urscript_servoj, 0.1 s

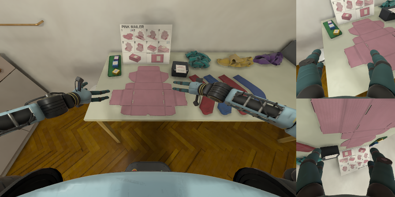R joints 50 70 -71 115 38 -32 -30, 557 -219 914, 72 33 -61, -21 94 27, 112, tips 19 -66 131, 19 66 131, -19 66 131, -19 -66 131. L joints 95 91 -120 133 21 -32 148, 492 281 949, 79 -21 -57, -33 -94 -11, 112, tips 19 66 131, 19 -66 131, -19 -66 131, -19 66 131. Torso joints 699. Base. Head 0 54. Camera 125 0 1389, 58 0 -81, 0 -100 0
servoj([0.8785, 1.2172, -1.2434, 2.0100, 0.6682, -0.5568, -0.5238]) # right
rq_move(0) # right
set_thumb([0.019, -0.066, 0.131]) # right
set_index([0.019, 0.066, 0.131]) # right
set_middle([-0.019, 0.066, 0.131]) # right
set_ring([-0.019, -0.066, 0.131]) # right
servoj([1.6646, 1.5854, -2.0919, 2.3219, 0.3680, -0.5549, 2.5749]) # left
rq_move(0) # left
set_thumb([0.019, 0.066, 0.131]) # left
set_index([0.019, -0.066, 0.131]) # left
set_middle([-0.019, -0.066, 0.131]) # left
set_ring([-0.019, 0.066, 0.131]) # left
set_torso([0.699])
set_base([0.000, 0.000, 0.0000])
set_head([-0.0016, 0.9499])

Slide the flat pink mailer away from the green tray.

servoj([0.9431, 1.1052, -1.2652, 1.8955, 0.7943, -0.6319, -0.6061]) # right
rq_move(12) # right
set_thumb([0.019, -0.061, 0.131]) # right
set_index([0.019, 0.061, 0.131]) # right
set_middle([-0.019, 0.061, 0.131]) # right
set_ring([-0.019, -0.061, 0.131]) # right
servoj([1.6622, 1.3751, -2.0671, 2.1772, 0.5151, -0.5898, 2.6559]) # left
rq_move(30) # left
set_thumb([0.019, 0.054, 0.131]) # left
set_index([0.019, -0.054, 0.131]) # left
set_middle([-0.019, -0.054, 0.131]) # left
set_ring([-0.019, 0.054, 0.131]) # left
